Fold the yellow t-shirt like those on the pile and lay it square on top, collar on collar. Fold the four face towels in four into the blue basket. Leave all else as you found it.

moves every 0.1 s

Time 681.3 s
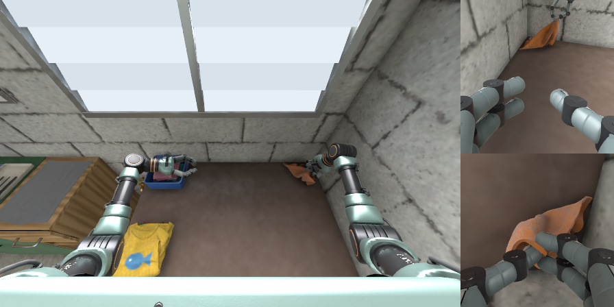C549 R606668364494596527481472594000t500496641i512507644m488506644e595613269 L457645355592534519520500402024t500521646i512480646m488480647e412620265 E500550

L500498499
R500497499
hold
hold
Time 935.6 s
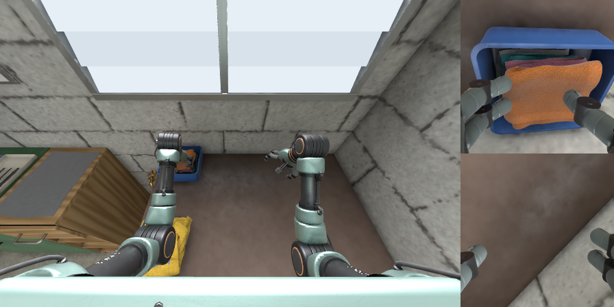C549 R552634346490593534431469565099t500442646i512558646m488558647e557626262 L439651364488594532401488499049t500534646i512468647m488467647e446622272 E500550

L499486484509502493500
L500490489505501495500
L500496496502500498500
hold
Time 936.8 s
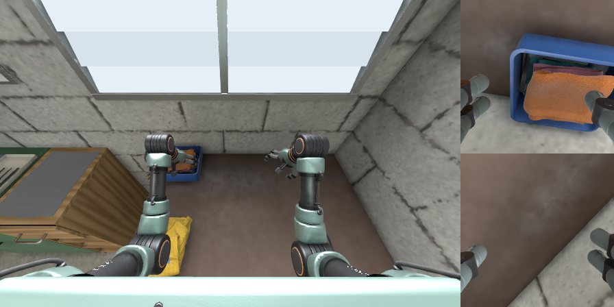C549 R552634346490594534431469565099t500442646i512558646m488558647e557626262 L446644357505594533401508492098t500558646i512443648m488442647e443624267 E500550

L516490490496495489500
L516490490497495489500
L516490490497495490500t500501500
L516491490496495490500
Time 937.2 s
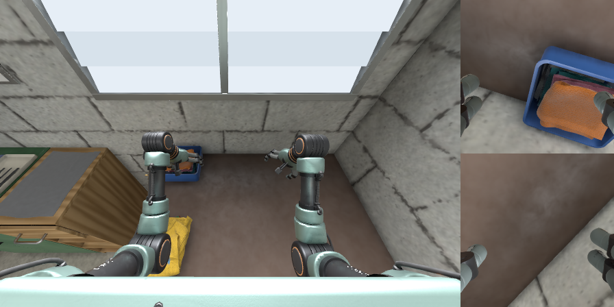C549 R552634346490594534431469565099t500442646i512558646m488558647e557626262 L454640353519594528405524482110t500564645i512437647m488438647e443624267 E500550

L517490490496494489500
L516490491496495489500
L516490490496495489500
L516490490497495489500
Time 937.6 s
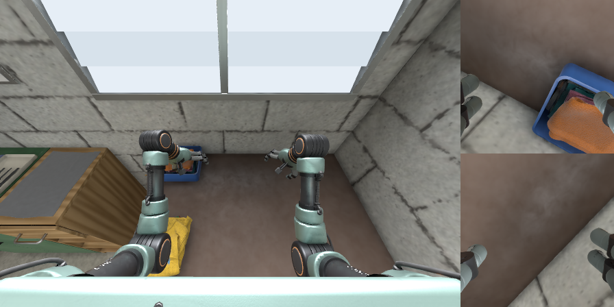C549 R552634346490594534431469565099t500442646i512558646m488558647e557626262 L460636350529592525410536475110t500564645i512437647m488438647e443624267 E500550

L517491490497495489500
L517491490496495489500
L516490490496495489500
L516490491497495490500
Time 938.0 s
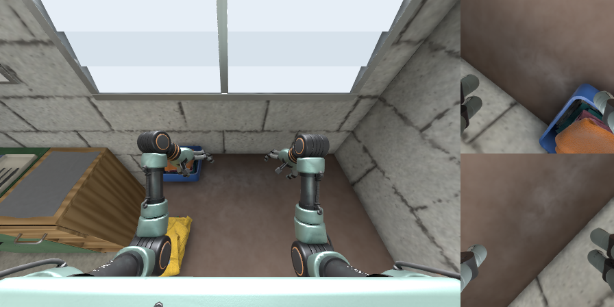C549 R552634346490594534431469565099t500442646i512558646m488558647e557626262 L467633346541588523419547466110t500564645i512437647m488438647e443624266 E500550

L516490490497495490500
L517490490496495489500
L516491490496495490500
L510494494498497493500
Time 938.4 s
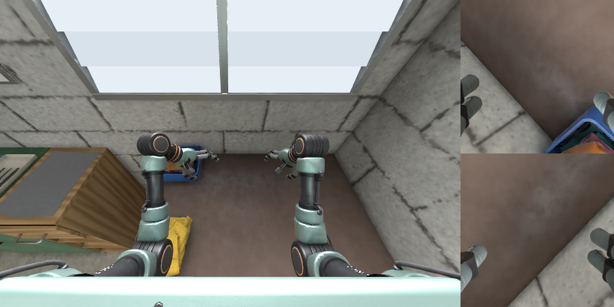C549 R552634346490594534431469565099t500442646i512558646m488558647e557626262 L474629342552583522429556458110t500564645i512437647m488438647e445625264 E500550

hold
hold
hold
hold
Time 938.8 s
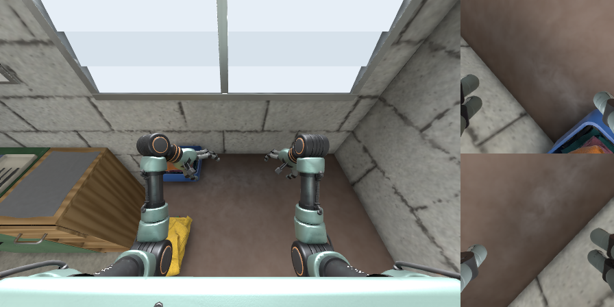C549 R552634346490594534431469565099t500442646i512558646m488558647e557626262 L474629342553582522430557458110t500564645i512437647m488438647e445625263 E500550

hold
hold
hold
hold
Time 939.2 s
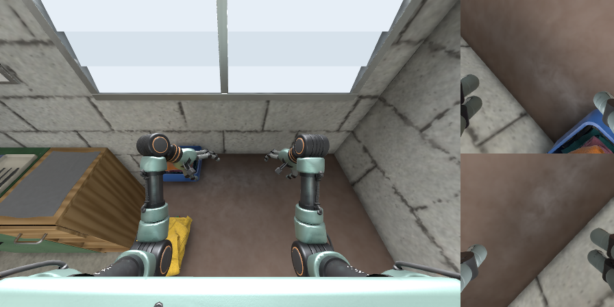C549 R552634346490593534431469565099t500442646i512558646m488558647e557626262 L474629342553582522429557458110t500564645i512437647m488438647e444625263 E500550

hold
hold
hold
hold
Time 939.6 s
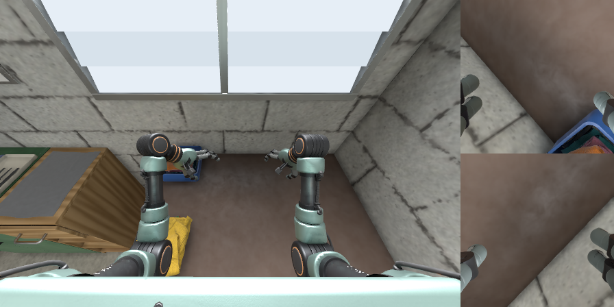C549 R552634346490593534431469565099t500442646i512558646m488558647e557626262 L474629342553582522429557458110t500564645i512437647m488438647e444625263 E500550

done
